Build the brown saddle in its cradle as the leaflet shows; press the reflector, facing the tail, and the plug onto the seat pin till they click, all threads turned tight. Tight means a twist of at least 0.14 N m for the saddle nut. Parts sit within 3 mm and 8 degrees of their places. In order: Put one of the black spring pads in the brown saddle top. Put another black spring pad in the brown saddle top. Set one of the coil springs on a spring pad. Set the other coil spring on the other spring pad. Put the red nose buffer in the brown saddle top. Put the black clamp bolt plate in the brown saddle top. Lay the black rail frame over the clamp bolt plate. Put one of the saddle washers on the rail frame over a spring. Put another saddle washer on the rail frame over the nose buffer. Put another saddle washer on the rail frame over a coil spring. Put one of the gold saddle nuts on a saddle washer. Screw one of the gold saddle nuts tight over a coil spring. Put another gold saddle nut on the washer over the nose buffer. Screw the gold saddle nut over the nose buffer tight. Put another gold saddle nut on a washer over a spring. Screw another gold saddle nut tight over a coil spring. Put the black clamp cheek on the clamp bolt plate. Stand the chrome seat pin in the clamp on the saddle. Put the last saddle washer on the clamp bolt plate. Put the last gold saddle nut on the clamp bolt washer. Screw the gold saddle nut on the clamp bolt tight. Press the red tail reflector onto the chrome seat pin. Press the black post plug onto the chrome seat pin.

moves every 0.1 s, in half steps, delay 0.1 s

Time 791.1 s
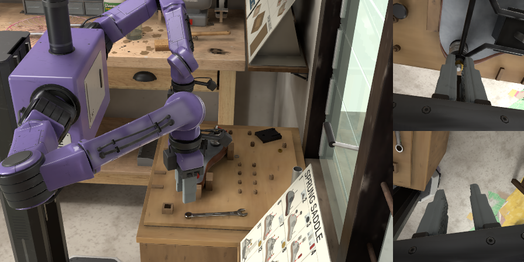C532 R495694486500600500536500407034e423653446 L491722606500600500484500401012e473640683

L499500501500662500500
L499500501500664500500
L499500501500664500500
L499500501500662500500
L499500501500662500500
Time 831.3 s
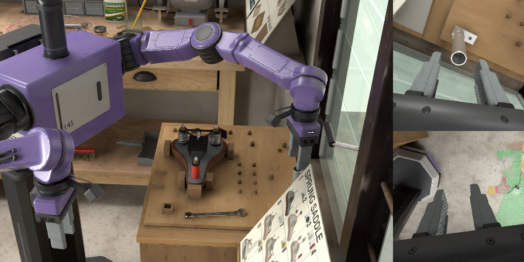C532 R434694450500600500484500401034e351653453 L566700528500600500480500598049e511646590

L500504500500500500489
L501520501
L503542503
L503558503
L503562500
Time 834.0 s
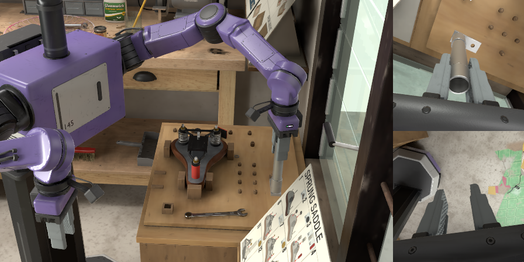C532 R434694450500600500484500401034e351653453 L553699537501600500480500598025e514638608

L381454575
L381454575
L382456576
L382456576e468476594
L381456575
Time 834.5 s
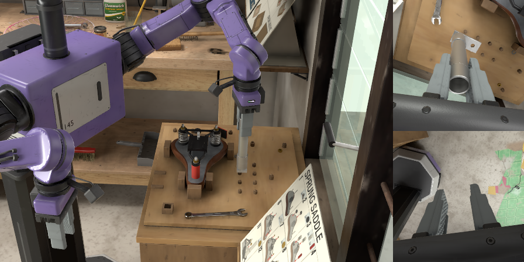C532 R434694450500600500484500401034e351653453 L530691551501600500480501598025e510630631

L381456575
L384456572
L399462566
L420468552
L447480534
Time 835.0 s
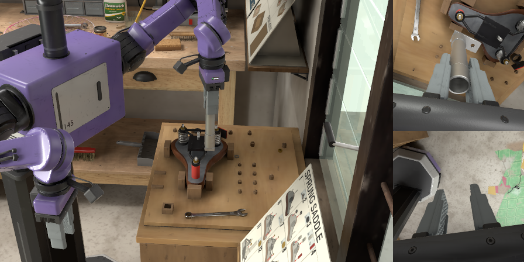C532 R434694450500600500484500401034e351653453 L509683565500600500480501598025e504628648

hold
hold
hold
hold
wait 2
L497500520
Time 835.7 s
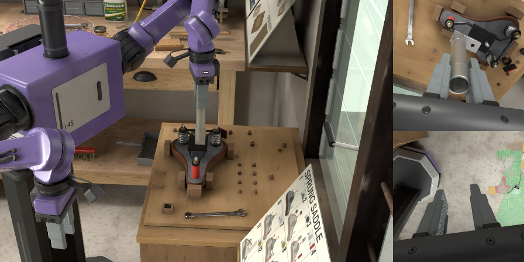C532 R434694450500600500484500401034e351653453 L504681568500600500480500598025e502629652

L493502537
L490504554
L490506559
L492512549
L494516534
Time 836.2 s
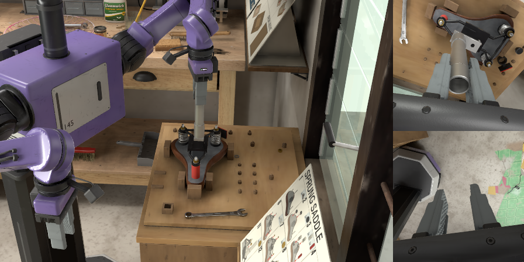C532 R434694450500600500484500401034e351653453 L503681575500600500480500598025e500633658

L497522517
L498524507
L500530503
L500534503
L499528501
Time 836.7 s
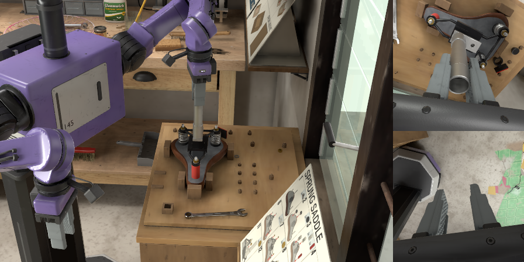C532 R434694450500600500484500401034e351653453 L502686579500600500480500598025e500637662

hold
hold
hold
hold
L500500500
L501502501
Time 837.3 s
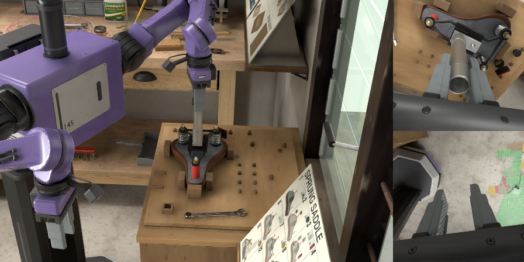C532 R434694450500600500484500401034e351653453 L502689579500600500480500598025e500638663

L500502500500502500500
L500504500
L500506500
L499510501
hold
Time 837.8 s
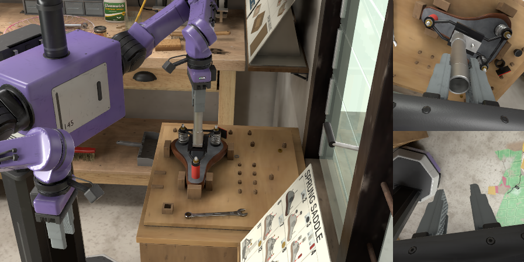C532 R434694450500600500484500401034e351653453 L502690579500600500481500598025e500638663

L499506501
L500502500
hold
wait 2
L500500500500500500510
hold
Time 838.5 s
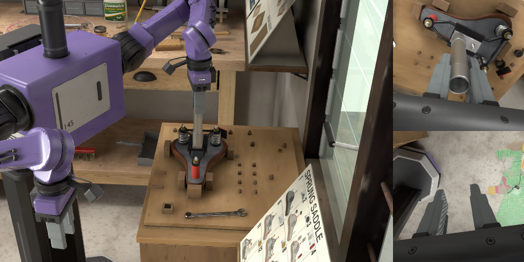C532 R434694450500600500484500401034e351653453 L502691579500600500481500598025e501639663

hold
hold
L500488500
L500470500
L500448500
L500432500e495482491
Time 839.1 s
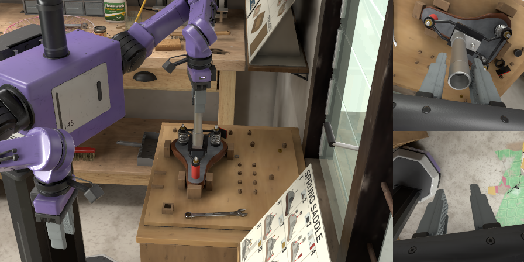C532 R434694450500600500484500401034e351653453 L502689579500600500481500598035e500638663

L500426500e497484491
L499430501e497486491
L500446500
hold
hold
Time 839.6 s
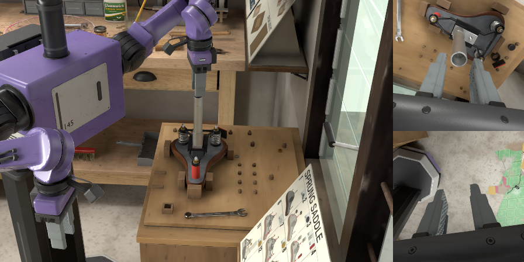C532 R434694450500600500484500401034e351653453 L502676579500600500481500598035e499635662

hold
L500498500
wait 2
B500500503
B500500511
B500500524
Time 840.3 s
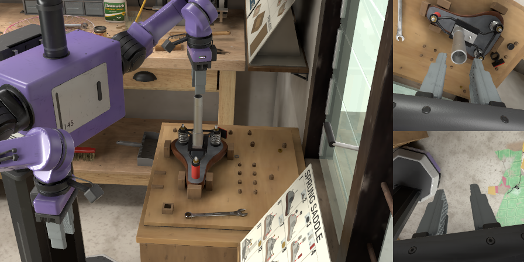C532 R434694450500600500484500401034e351653453 L502675579500600500481500598035e499635662

R501500501 L500500503 B500500538
B500500550
R503498503 B500500560
R503498503 L500500503 B500500567
B500500573
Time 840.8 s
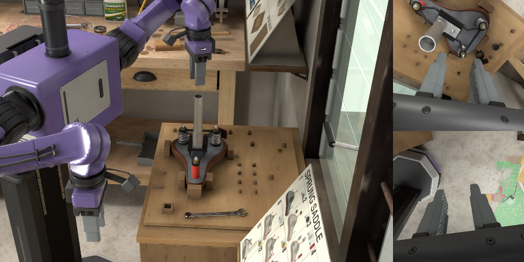C532 R453694456500600500498500400034e370653447 L501675594500600500467500594035e486635675

R501500501 B500500577
B500500580
B500500579
L499500501 B500500576
B500500571
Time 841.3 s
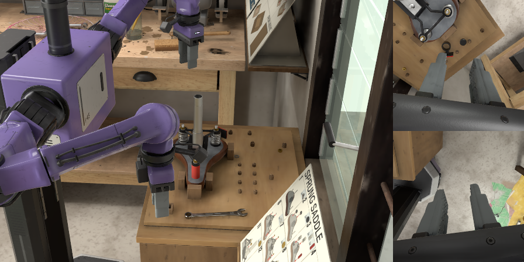C532 R485694476500600500526500403034e408653444 L493675622500600500442500582035e456635696

B500500565
L500500500501500501500 B500500555
B500500544
L501500499 B500500532
R499500496 B500500520
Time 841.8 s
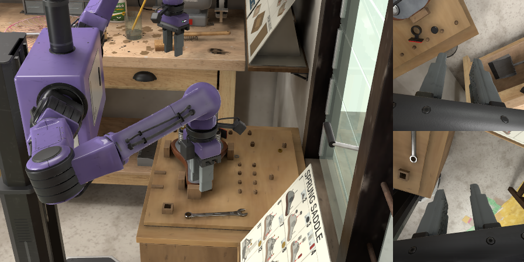C532 R505694498500600500546500411034e437653450 L482675642499600500426500567035e430635706

hold
L502500496
hold
R499500499
L500500500
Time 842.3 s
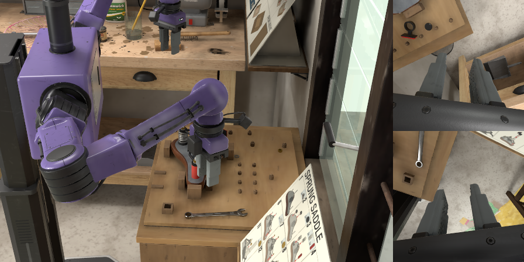C532 R508694501500600500550500413034e442653451 L480675644499600500424499564035e425634706

hold
hold
L517514486500480500500
L536530471500458500500
L559548455500434500500
L573560444500420500500
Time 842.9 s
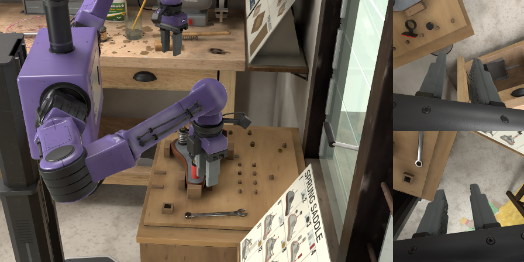C532 R508694501500600500549500413034e441653451 L482677643499600500419499558035e428633705

L581566437499410499500
L584568434500406497500
L584570431500404497500
L584570431500402497500
L584570431499402499500
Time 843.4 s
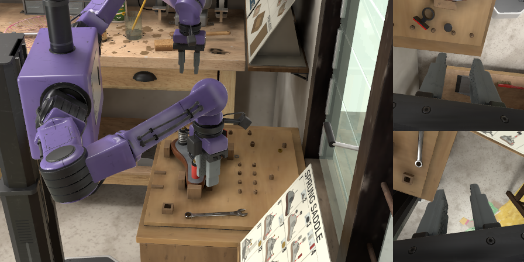C532 R508694501500600500549500413034e441653451 L497689631499600500400499504035e444630696

L585570433499402499503
L585572433500402497500
L585572433500404497500
L585572433500404497500
L586570431500404497500
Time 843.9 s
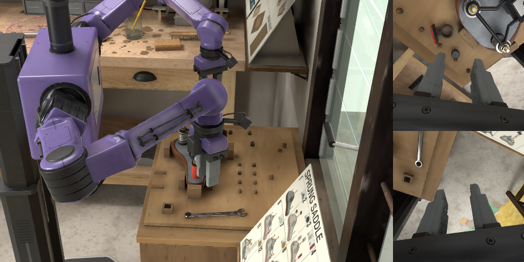C532 R508694501500600500549500413034e441653451 L513703618499600500418499443038e462633682

L586570431500402497500
L585574433500404497500
L578588437500408497500
L569602445500420497500
L549606462500442497500
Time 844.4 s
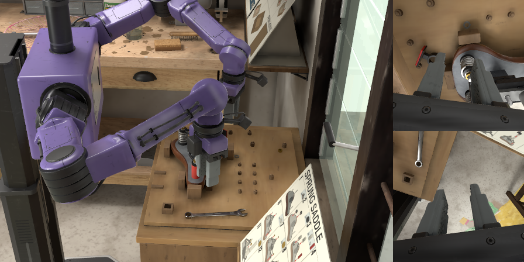C532 R508694501500600500549500413034e441653451 L529717606499600500469500405038e475642666

L529596478
L512568492
hold
hold
hold
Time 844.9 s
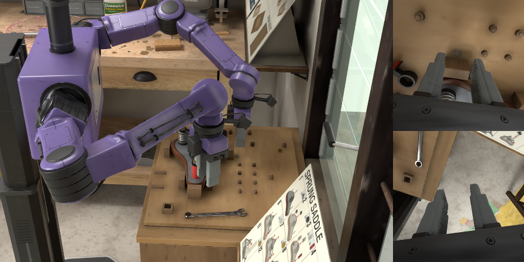C532 R508694501500600500549500413034e441653451 L536733601499600500493500400038e481652658

hold
hold
L500520500500500500490
L500540500
L500554500
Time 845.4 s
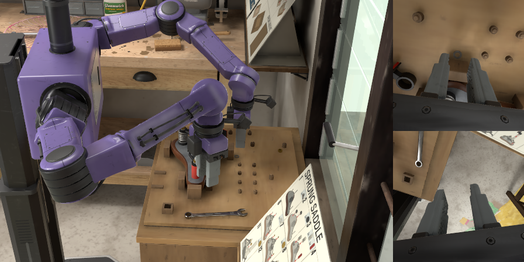C532 R508694501500600500549500413034e441653451 L536735601500600500493500400028e481652658

L500556500
L500546500
L499538501
L500526500
L500520500
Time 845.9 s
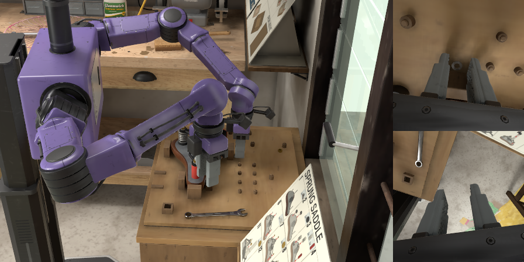C532 R508694501500600500549500413034e441653451 L536744601500600500493500400028e482658657

L500514500
L500510500
hold
hold
L500502500500500500482
hold
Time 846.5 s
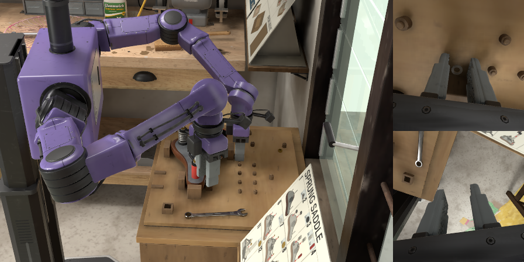C532 R508694501500600500549500413034e441653451 L536747601500600500493500400028e482659657

hold
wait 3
L499480501
L499456501
L499422501500498500500
L493400498499492501500
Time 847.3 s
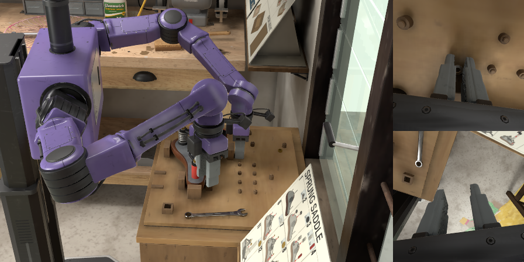C532 R508694501500600500549500413034e441653451 L536745601500600500493500400014e482658657

L477388499498470504500
L460390496500448508500
L446400496500428511500
L438412496498418513500
L435422496495414513500
